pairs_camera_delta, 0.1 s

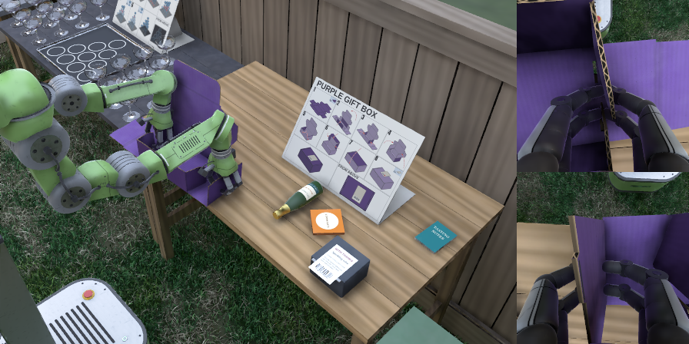R -109 55 1727, 2 75 67, -73 -45 51, 0, tips 18 -10 131, 18 7 130, -18 7 130, -18 -9 131. L -355 -98 1900, -19 76 62, -64 -57 51, 0, tips 19 9 146, 18 -4 143, -18 -7 139, -18 7 140. Base. Camera 2033, 0 -72 -69

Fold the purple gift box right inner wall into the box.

R: position x=-1 y=+4 z=+3 rotation rx=-0.5 ry=-0.2 rz=+0.1 grip=-1 thumb thumb_x=+1 thumb_y=+8 thumb_z=-5 index index_x=-1 index_y=-12 index_z=-7 middle middle_x=-1 middle_y=-12 middle_z=-7 ring ring_x=-1 ring_y=+14 ring_z=-9 | L: position x=-5 y=+12 z=+8 rotation rx=-0.9 ry=-0.7 rz=+0.8 thumb thumb_x=-1 thumb_y=-13 thumb_z=-6 index index_x=+0 index_y=+13 index_z=-6 middle middle_x=+0 middle_y=+10 middle_z=-3 ring ring_x=+0 ring_y=-10 ring_z=-3 | base forward=+0 left=+0 turn_left=+0.0
